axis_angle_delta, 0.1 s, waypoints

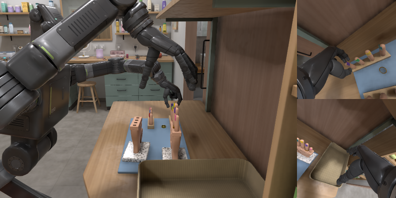R 534 -296 343, 1 -1 -100, 100 -1 1, 96, tips 15 -12 123, 21 106 124, 4 106 125, -13 107 122, -28 104 102. L 587 281 92, 0 0 -100, -99 -11 0, 26, tips 15 -26 124, 24 -68 125, 6 -67 125, -10 -40 66, -21 -39 60. Camera 513 -839 475, -4 95 -30, 100 4 -1

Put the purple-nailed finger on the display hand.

right position: 0.0 0.1 0.0; rotation: 0.87 0.28 0.41 0.1
left position: 0.0 0.0 0.0; rotation: 0.07 -0.08 -0.99 0.5; gripper: 2.5; thumb: 0.0 -0.2 0.0; index: 0.0 0.2 0.0; middle: 0.0 0.3 0.0; ring: 0.0 0.0 0.0; little: 0.0 0.0 0.0
